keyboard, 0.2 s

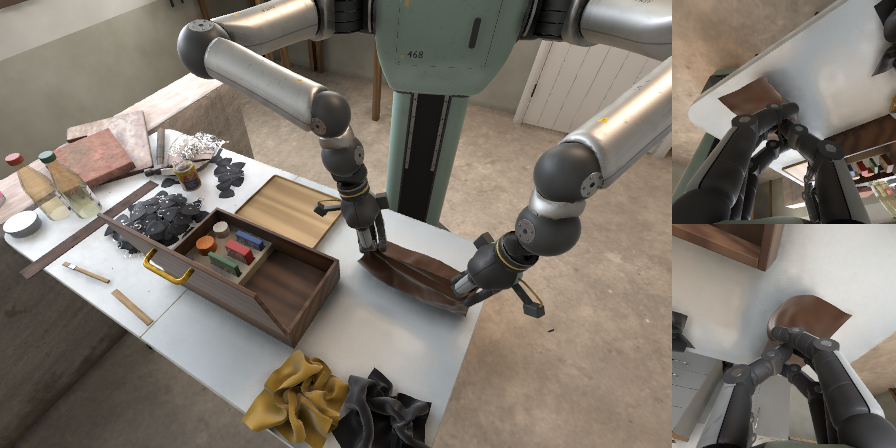R 53 616 490, 25 96 -13, 11 11 99, 0, tips 0 0 141, 23 -5 143, 0 14 149, -23 -8 143. L 219 599 363, -21 96 18, -89 -12 -43, 0, tips 0 3 144, 23 7 143, 0 -11 150, -23 7 143. Base. Camera 729, -3 74 67, 100 4 0

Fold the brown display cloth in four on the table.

R> a8 f13 s11 k1 j1 L> a9 f14 s13 k1 j1
